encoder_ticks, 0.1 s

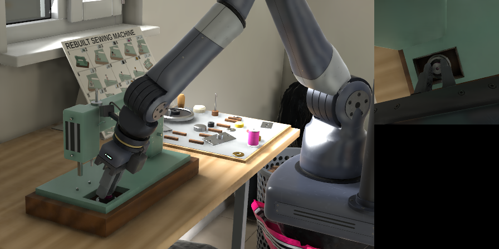R joints -54 44 88 -33 39 79, 425 373 66, 42 -1 -91, -1 -100 1, 18. Torso joints 513. Base. Camera -222 1313 558, 43 -85 -29, -89 -46 4
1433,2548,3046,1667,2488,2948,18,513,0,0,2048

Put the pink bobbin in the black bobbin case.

1432,2551,3046,1666,2485,2950,0,513,0,0,2048
